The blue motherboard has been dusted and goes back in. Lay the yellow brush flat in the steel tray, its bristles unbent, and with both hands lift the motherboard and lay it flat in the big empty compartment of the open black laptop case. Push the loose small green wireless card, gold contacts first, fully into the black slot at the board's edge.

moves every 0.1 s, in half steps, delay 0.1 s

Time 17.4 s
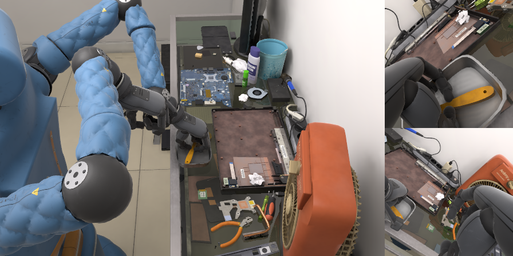C544 R474645399500600500600500505020t517521608i526572609m506544575r487540567e465597321 L499704434500600500400500502002t517470608i524448609m506455564r486458557e448613495

Lt500502500i500498500
Lt500503500i500498500
Lt500503500i500497500
Lt500505500i501490500m500501504r500501503
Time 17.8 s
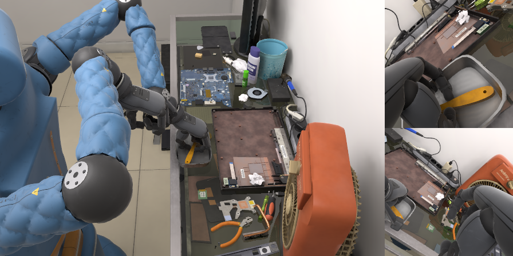C544 R474645399500600500600500505020t517521608i526572609m506544575r487540567e465597321 L499704434500600500400500502005t517472608i525446609m506455564r486458557e448613495

Lt500502500m500500506r500501505
Lt500499500m500500506r500501505
Lt500496500m500500506r500501506
Lm500501505r500501505
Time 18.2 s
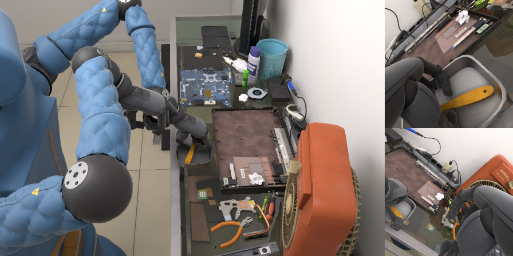C544 R474645399500600500600500505020t517521608i526572609m506544575r487540567e465597321 L499704434500600500400500502012t517475608i525437609m506455569r487459561e448613495

hold
hold
Lm500500501
hold
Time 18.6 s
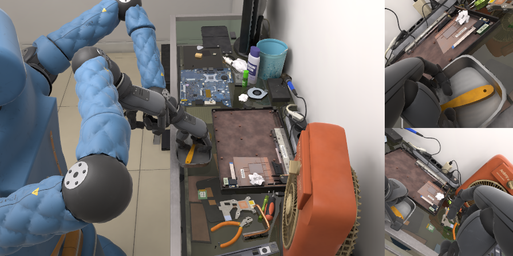C544 R474645399500600500600500505020t517521608i526572609m506544575r487540567e465597321 L499704434500600500400500502009t517472608i525436609m506456574r487460566e448613495

L498490500t500506500i500494500
L498478500t500511500i501488500
L498462500t500511501i501488500
L496450499t500508501
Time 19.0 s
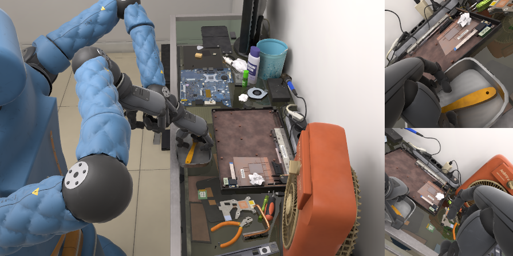C544 R474645399500600500600500505020t517521608i526572609m506544575r487540567e465597321 L499701434500600500400500502020t517479608i526428609m506456575r487460566e447611496

R498504510499492496500 L499442514500498500500t500504500e472474517
R499518530498480489500 L503438537
R497526548496470487500 L507448564500496500500
R499530553495466485500 L510468589500494500500
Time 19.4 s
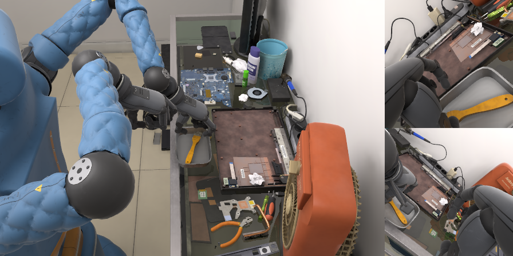C544 R474648403505600499599496515020t517521608i526572609m506544575r487540567e465598323 L500689440500600500400500501028t517485608i527423609m506456575r487460566e440605500

R499530551495466485500 L512486604500494500500
R499528549497468485500 L513496608500494500500
R500528547497468485500 L513496608500494500500
R500528547497466485500 L513496608502494500500e450532540
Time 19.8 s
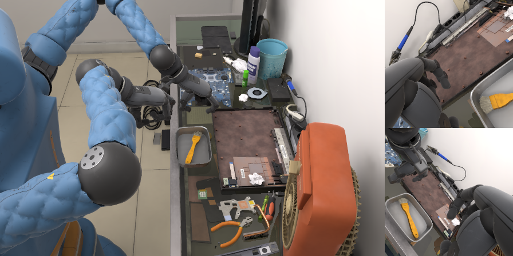C544 R475655415516599497591486540020t517521608i526572609m506544575r487540567e467602330 L503687463500600499400500496028t517485608i527423609m506456575r487460566e427607511

R500530547497466485500 L513496608502494500500e458530531
R500530547495468485500e509534528 L513498608502494500500
R500528547497468485500e511544526 L513496606500494498500
R500528547497468485500e514554523 L513496608500492498500
